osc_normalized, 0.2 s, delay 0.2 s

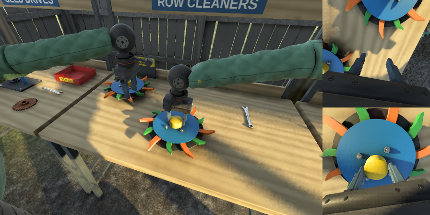R 600 113 72, 0 0 -100, 0 100 0, 55. L 599 316 182, 0 0 -100, -100 1 0, 54. Base. Camera 144 31 518, 74 24 -63, 31 -95 0

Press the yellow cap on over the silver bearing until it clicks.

[0.000, 0.000, 0.000, 0.000, 0.000, 0.000, 0.18, 0.000, 0.000, 0.000, 0.000, 0.000, 0.000, 0.02, 0.000, 0.000, 0.000]
